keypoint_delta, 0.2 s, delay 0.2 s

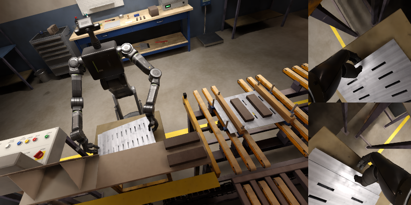R -659 1039 590, 61 77 16, -75 63 -19, 25, tips 15 27 124, 24 67 126, 6 66 125, -10 40 66, -21 39 60. L -227 1010 700, -63 76 -16, -74 -65 -19, 0, tips 16 -51 120, 24 -68 125, 7 -63 127, -10 -40 59, -21 -40 54. Base. Camera 1065, -13 70 70, 98 18 0

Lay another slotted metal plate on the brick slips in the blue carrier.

R500501501505497501498503499t500500500i500500500m500504501r500500500l500500501 L486496496501502501501501500t501494496i499511497m499515493r500499498l500498498 B500500500
